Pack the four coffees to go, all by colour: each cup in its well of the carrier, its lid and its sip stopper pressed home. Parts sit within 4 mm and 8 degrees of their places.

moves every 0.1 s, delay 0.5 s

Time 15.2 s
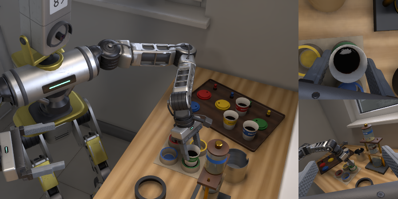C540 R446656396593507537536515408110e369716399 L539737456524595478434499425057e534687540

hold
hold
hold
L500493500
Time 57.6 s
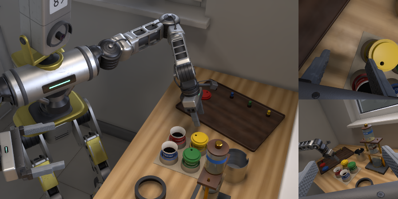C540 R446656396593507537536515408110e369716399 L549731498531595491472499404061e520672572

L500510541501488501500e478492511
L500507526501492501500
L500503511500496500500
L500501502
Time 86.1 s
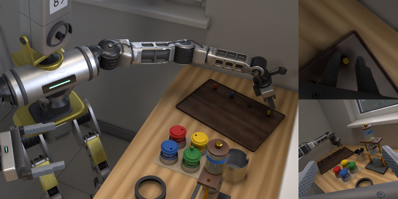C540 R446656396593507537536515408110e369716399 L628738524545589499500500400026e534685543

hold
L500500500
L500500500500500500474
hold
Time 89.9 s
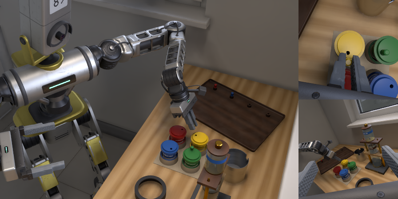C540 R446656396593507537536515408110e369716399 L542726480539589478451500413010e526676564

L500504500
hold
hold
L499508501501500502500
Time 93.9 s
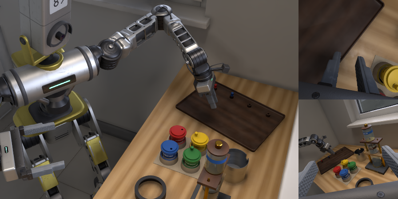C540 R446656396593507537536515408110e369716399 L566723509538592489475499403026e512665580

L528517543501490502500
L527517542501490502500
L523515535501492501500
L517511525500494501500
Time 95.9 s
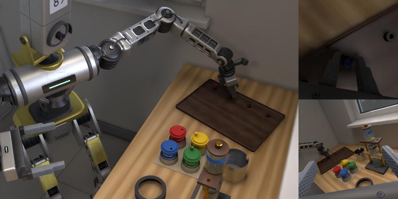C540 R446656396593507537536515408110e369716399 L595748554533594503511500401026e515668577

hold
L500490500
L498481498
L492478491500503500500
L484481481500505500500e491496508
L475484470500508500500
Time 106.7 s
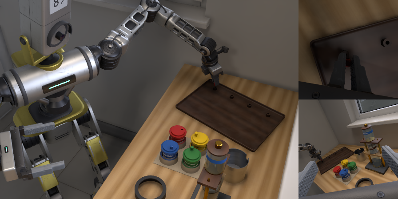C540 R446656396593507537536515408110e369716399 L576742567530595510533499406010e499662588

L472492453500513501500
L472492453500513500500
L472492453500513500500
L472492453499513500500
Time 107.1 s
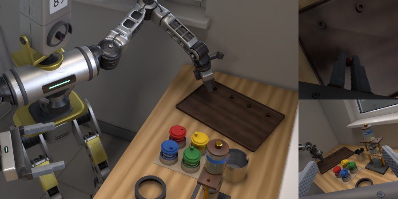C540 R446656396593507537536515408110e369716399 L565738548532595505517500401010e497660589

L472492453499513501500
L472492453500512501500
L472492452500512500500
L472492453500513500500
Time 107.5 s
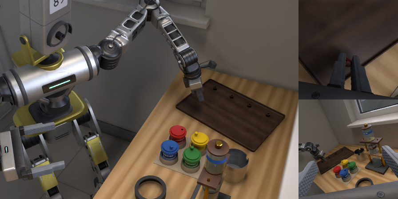C540 R446656396593507537536515408110e369716399 L553734528532595500497500400010e500660588

L473492455500513500500
L478493462500510500500
L483495471499508500500
L491497484
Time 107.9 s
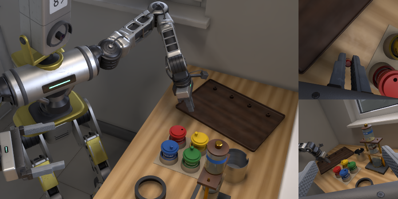C540 R446656396593507537536515408110e369716399 L541731508531595493479500402010e509664582

L497499495
hold
hold
hold
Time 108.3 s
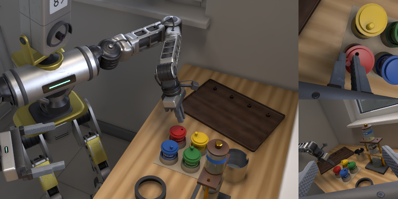C540 R446656396593507537536515408110e369716399 L531727490530595488463500407010e522673569

L508507498
L514513495
L510517496
L503516499
L500510500
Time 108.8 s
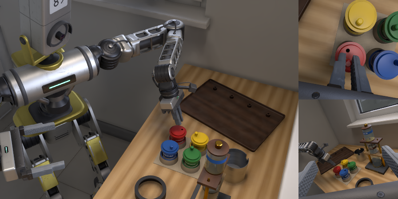C540 R446656396593507537536515408110e369716399 L529727487529595487461500408010e525675566

hold
hold
L499507501501500502500
L498512502502500503500
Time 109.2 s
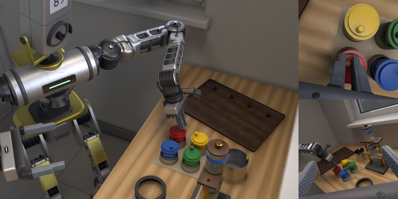C540 R446656396593507537536515408110e369716399 L533733486529595487461500408010e526676565

L497516502
L497520503503501504500
L496519503
hold
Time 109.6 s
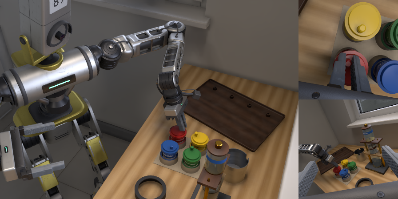C540 R446656396593507537536515408110e369716399 L533734486530595487461500408010e526676565

L497514502502500502500
L498509501501500501500
L499504500500500501500
L500500500500500501500
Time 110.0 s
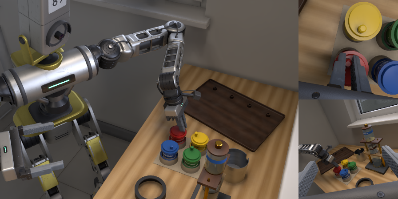C540 R445656396593507537536514408110e369716399 L533734486529595487460500408010e526676564

L500498500500500500500
L500497500
hold
hold
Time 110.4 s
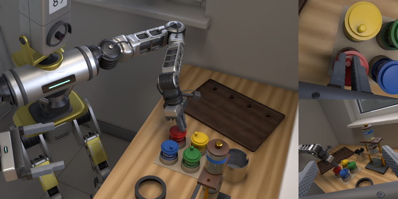C540 R445656396593507537536515408110e369716399 L533734486529595487461500408010e526677564

hold
L500502500
L500504500500500500515
hold
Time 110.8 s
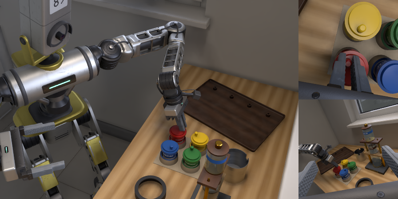C540 R446656396593507537536515408110e369716399 L533733486529595487461500408010e526677564

hold
hold
L500499500
L500490500
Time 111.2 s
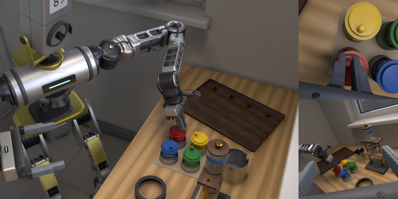C540 R446656396593507537536515408110e369716399 L533734486529595487461500408013e526676564

L501480501500500500516
L504475507500498500500
L508474514500494500540
L513473523500491500540
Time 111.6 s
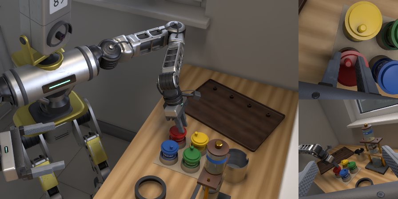C540 R446656396593507537536515408110e369716399 L533734486529595487461500408025e526677564

L517471529500489500529e483490523
L518471532500487500500e482493521
L517474531500487500500
L515479526501489500500
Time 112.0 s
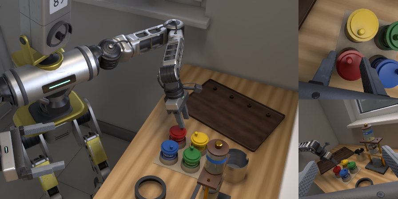C540 R446656396593507537536515408110e369716399 L534726488529595488463500407056e525675566

L511485520501492500500
L506493511
L502498503500499500500
hold
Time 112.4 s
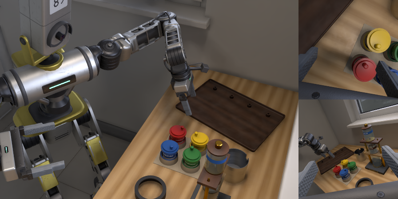C540 R446656396593507537536515408110e369716399 L541714500531595493479499402100e518671575

hold
L500500500
hold
hold
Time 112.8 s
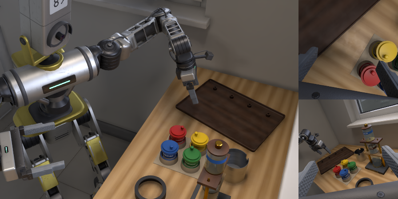C540 R446656396593507537536515408110e369716399 L545708508531595496488500401100e513669579

hold
hold
hold
hold
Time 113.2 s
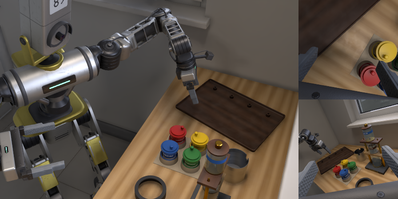C540 R446656396593507537536515408110e369716399 L545708507531595496489500401100e514669579

hold
hold
hold
hold
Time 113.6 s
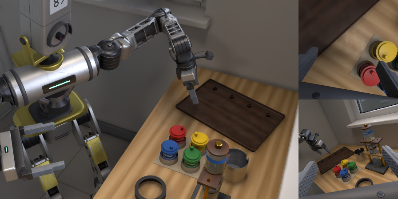C540 R446656396593507537536515408110e369716399 L545708507531595496489500401100e514669579

done
